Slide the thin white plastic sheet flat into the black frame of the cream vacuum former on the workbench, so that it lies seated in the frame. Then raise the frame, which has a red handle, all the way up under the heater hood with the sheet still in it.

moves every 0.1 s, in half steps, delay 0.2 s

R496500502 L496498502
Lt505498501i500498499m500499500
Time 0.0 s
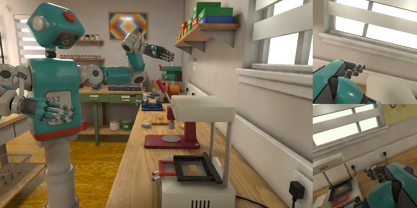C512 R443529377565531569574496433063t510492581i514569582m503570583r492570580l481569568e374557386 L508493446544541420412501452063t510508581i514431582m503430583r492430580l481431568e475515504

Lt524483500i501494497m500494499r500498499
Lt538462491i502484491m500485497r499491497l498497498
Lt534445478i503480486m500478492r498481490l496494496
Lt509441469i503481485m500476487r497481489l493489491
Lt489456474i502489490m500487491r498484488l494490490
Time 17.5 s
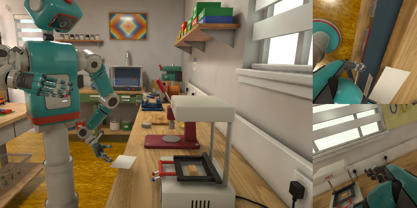C512 R443514377565531569574496433063t510492581i514569582m503570583r492570580l481569568e360528377 L446609480591508460506400494063t510508581i516432582m505430583r494474544l486474540e442545501

L493496499496516500500
hold
hold
hold
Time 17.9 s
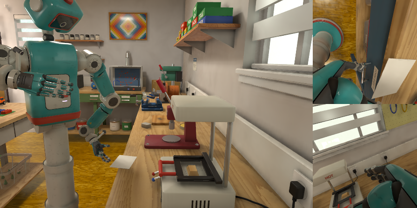C512 R443514377565531569574496433063t510492581i514569582m503570583r492570580l481569568e360528377 L444608479583505445505400497063t510508581i516432582m505430583r494474544l486474540e443545502

hold
hold
L497500503
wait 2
L500502500t500499500i499500500m500501500
L507510497t500492501i500510500m500511500
L516518491t500486501i500511500m500512500
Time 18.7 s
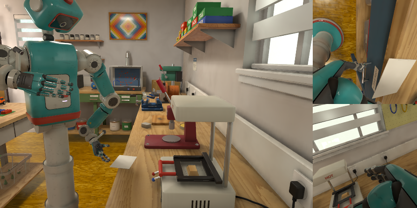C512 R443514377565531569574496433063t510492581i514569582m503570583r492570580l481569568e360528377 L444608479583505445505400497063t510508581i516432582m505430583r494474544l486474540e443545502

L519522488t500486501i500511500m500512500
L517522489t500488500i500510500m500512500
L511514495t500489500i500510500m500511500
Lt500488498i500507499m499507499l500500499
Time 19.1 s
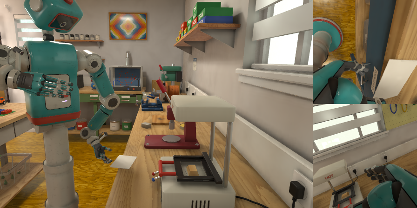C512 R443514377565531569574496433063t510492581i514569582m503570583r492570580l481569568e360528377 L447611477583505445505400497044t510496582i515443583m505442583r494473544l486474540e443546500

Lt500496500i500504500m500504500
Lt501488497i500507498m500506498r500500499
L500500500t500500501i500502500m500502500r499500500
L506500493t500497500i500502500m500502500r500500499
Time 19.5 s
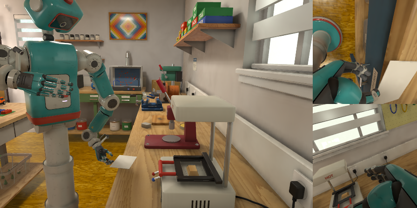C512 R443514377565531569574496433063t510492581i514569582m503570583r492570580l481569568e360528377 L448613476583505445505400497022t510484582i515452583m504452582r494474544l486474539e443547499

L513500488t499503501i500500501m500501501r500500501l500500501
L517502484499498498500t500497499i500501500r501500500l500499500
L520502481499496498500t499500500i500502500m500502500r500500501l500500501
L520500481500496500500t500496499r500500499l500500499
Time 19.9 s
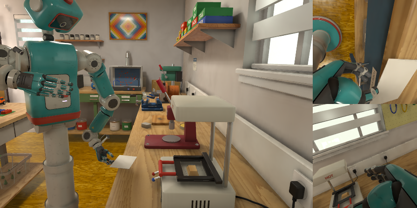C512 R443514377565531569574496433063t510492581i514569582m503570583r492570580l481569568e360528377 L450613475583505445504400497016t510481582i515455583m504455582r493474543l486474539e444547498

L516500485t500498500i500504500m500504500r499500500l500501500
L508500493i500504500m500504500l501500500
Lt500498501i500504500m500504500
Li500504500m500505500
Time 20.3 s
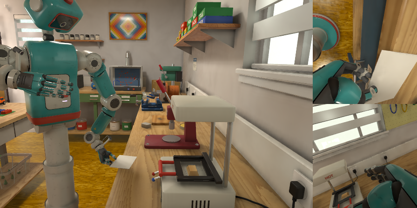C512 R443514377565531569574496433063t510492581i514569582m503570583r492570580l481569568e360528377 L454613471585505447504400497011t510479581i515457583m504457582r493474543l486474539e446547497

Lt500497500i500504500
Lt500496500i500505500m500505500
Lt500495500i500505500m500505500
Li500504500
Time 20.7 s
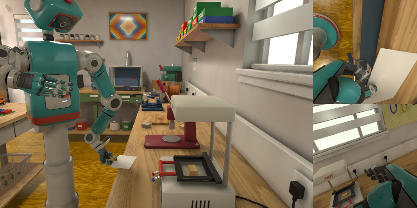C512 R443514377565531569574496433063t510492581i514569582m503570583r492570580l481569568e360528377 L454613470585505447504400497004t510477582i515462583m504463583r493474544l486474539e446547497

Lt500498499i500501499m500501499
Lt501492496i499503498m499503497r500500499l500500499
Lt501491496i499503498r500500498l500500498
Lt501489496i499504498m499505498
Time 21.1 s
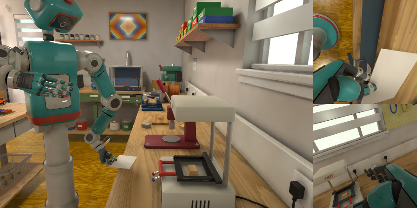C512 R443514377565531569574496433063t510492581i514569582m503570583r492570580l481569568e360528377 L454613470585505447504400497000t510475583i516466583m505466583r493474544l486474539e446547497

L498496501t501490497i499503499m500504499r500500498
L494482502r500500498l501500498
L495466498
L505450476500498500500
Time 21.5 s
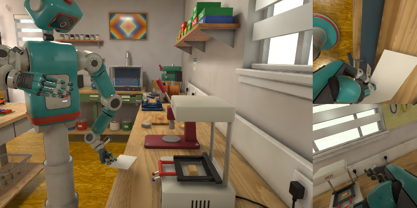C512 R443514377565531569574496433063t510492581i514569582m503570583r492570580l481569568e360528377 L454613470585505447504400497000t510475582i515467583m504467582r493474542l486474537e446547497

L524440452498494501500
L543438431499492503500
L554440420499492503500r500499499l500499499
L556442415497492503500e546484475
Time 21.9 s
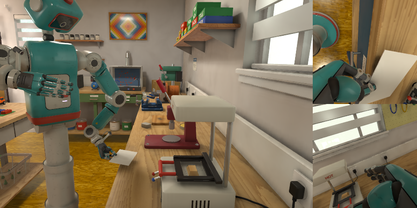C512 R443514377565531569574496433063t510492581i514569582m503570583r492570580l481569568e360528377 L456603465586505449505400498000t510474582i515467583m504467583r493474540l486474536e452542500

L558444414497492503500
L558444414499492503500
L558446414499492503500
L557454412497492503500
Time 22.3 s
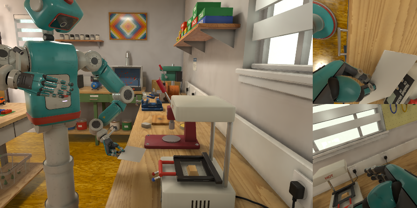C512 R443514377565531569574496433063t510492581i514569582m503570583r492570580l481569568e360528377 L469591447589507454508400499000t510474582i515467583m504467583r493473539l486473535e462539495

L555464411497492503500
L553480412499490503500
L550492415499490503500
L538498433499494503500
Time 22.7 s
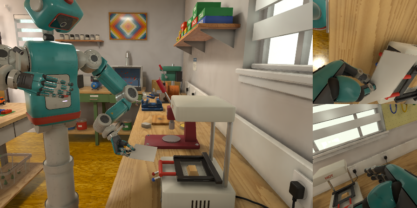C512 R443514377565531569574496433063t510492581i514569582m503570583r492570580l481569568e360528377 L481581428591509459510400500000t510474582i515467583m504467583r493473539l486473535e467539485

L523500456499496503500
L511500480
hold
L499498503
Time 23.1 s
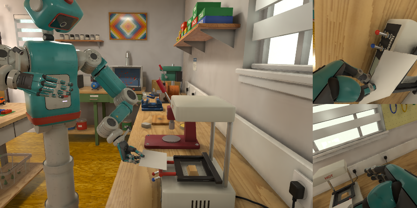C512 R443514376565531569574496433063t510492581i514569582m503570583r492570580l481569568e360528377 L490580413593511464512401501000t510474582i515467583m504467583r493473539l486473535e467541473

hold
L501500502
L514502503499498503500
L528504504498496505500
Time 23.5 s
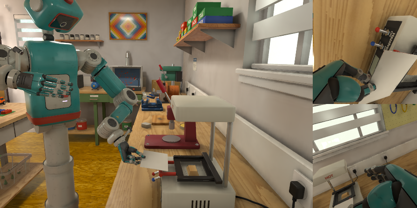C512 R443514377565531569574496433063t510492581i514569582m503570583r492570580l481569568e360528377 L490580413593511465512401501000t510474582i515467583m504467583r493473539l486473535e467541472

L539508506499494507500
L545508505499494507500
L551506503499496507500
L553504504499498507500
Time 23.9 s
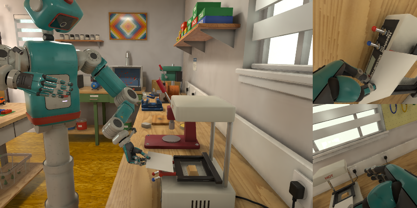C512 R443514377565530569574496433063t510492581i514569582m503570583r492570580l481569568e360528377 L496581413593514467515401503000t510474582i515467583m504467583r493473539l486473535e468540472

L553502504500500504500
L553500504500500504500
L553500502
L558502505
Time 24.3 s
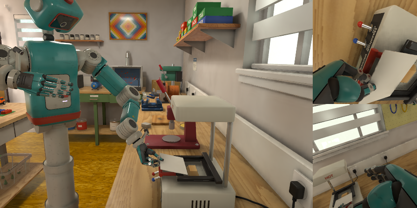C512 R443514377565531569574496433063t510492581i514569582m503570583r492570580l481569568e360528377 L507583413593518468520402503000t510474582i515467583m504467583r493473539l486473535e471537470

L564506502
L548504502502500504500
L529502503501500508500i499504499m499505498r500499499
L515500505499500513500
